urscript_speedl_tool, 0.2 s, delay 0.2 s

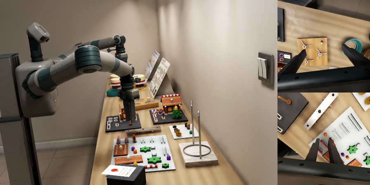R -87 525 1619, 0 100 1, 65 1 -76, 30. L -151 418 2323, 0 100 0, -40 0 92, 128. Base. Camera 643, -2 23 97, 100 8 0

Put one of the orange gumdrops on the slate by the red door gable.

speedl(in_tool([-0.152, 0.166, 0.045, 0.01, 0.00, -0.46]), a=5) # right
rq_move(195) # right
speedl(in_tool([0.001, -0.002, -0.001, 0.00, 0.00, 0.00]), a=5) # left
rq_move(0) # left
set_base([0.000, 0.000, 0.00])
